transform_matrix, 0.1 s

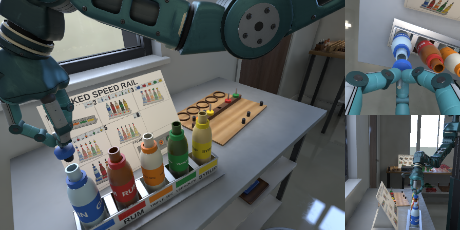R 612 338 297, 0 0 -100, -67 -74 1, 0, tips 0 -11 149, 5 3 148, -7 4 148. Base. Camera 294 481 503, 42 -74 -52, -89 -46 -6
matrix: 0.743 -0.669 -0.004 0.612 -0.669 -0.743 -0.004 0.338 0.000 0.005 -1.000 0.297; gripper: 0.000; thumb: 0.000 -0.011 0.149; index: 0.005 0.003 0.148; middle: -0.007 0.004 0.148
base: 0.000 0.000 0.000

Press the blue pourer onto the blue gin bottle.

matrix: 0.744 -0.669 0.001 0.612 -0.669 -0.744 0.003 0.340 -0.001 -0.002 -1.000 0.286; gripper: 0.023; thumb: 0.000 0.014 0.132; index: -0.019 -0.013 0.126; middle: 0.019 -0.014 0.124
